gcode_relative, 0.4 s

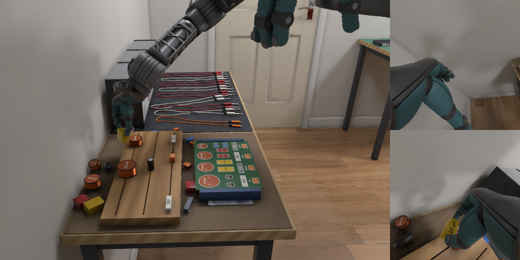R 534 -357 91, 12 3 -99, 23 -97 0, 22, tips 15 21 124, 15 72 125, 6 45 64, -10 42 56. L 449 242 459, 0 0 -100, -100 0 0, 96, tips 15 12 123, 21 -106 124, 4 -106 125, -12 -107 122. Base. Camera 702 497 514, -38 -81 -45, -90 43 -1

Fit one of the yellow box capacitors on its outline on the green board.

T1 G91 G1 X-58.1 Y64.1 Z2.5 A-0.9 B1.8 C15.1 S6.9
